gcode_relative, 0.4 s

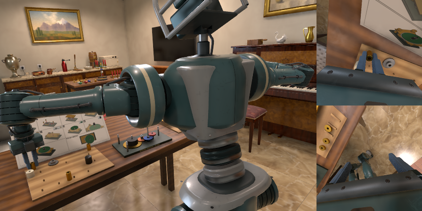R 268 -370 975, -1 0 -100, -50 -86 0, 110. L 430 571 833, 0 0 -100, 34 -94 0, 17. Base. Camera -481 416 1272, 86 -42 -28, -46 -89 -6

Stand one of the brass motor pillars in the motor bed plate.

T2 G91 G1 X-0.1 Y-3.2 Z14.9 A0.0 B0.0 C0.0 S13.2
